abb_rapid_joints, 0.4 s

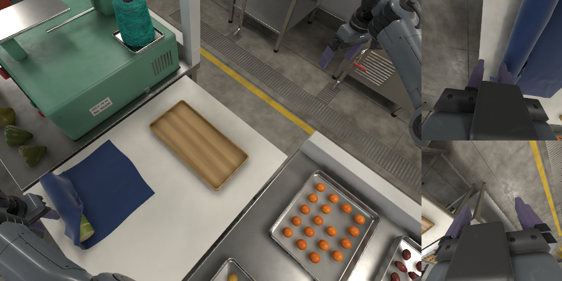R joints 22 6 16 77 -2 -99 -15, 537 -395 192, 0 0 -100, 0 -100 0, 94. L joints 11 15 43 62 -15 -79 -6, 379 590 59, 0 1 -100, 41 -91 -1, 33. Torso joints 652. Base. Camera 163 219 714, 40 -19 -90, -36 -93 4
T_ROB_R: MoveAbsJ [21.5,6.1,16.1,77.0,-2.4,-99.4,-14.8], vmax, fine, tool0;
T_ROB_R: g_MoveTo 94.0;
T_ROB_L: MoveAbsJ [11.0,14.8,43.1,61.6,-14.7,-79.3,-6.2], vmax, fine, tool0;
T_ROB_L: g_MoveTo 32.8;
Set_torso [652.0];
Set_base [0.0,0.0,0.0];

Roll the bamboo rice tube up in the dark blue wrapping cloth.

T_ROB_L: MoveAbsJ [10.2,11.3,38.8,66.1,-12.6,-80.6,-3.2], vmax, fine, tool0;
Set_base [-0.1,0.2,0.0];
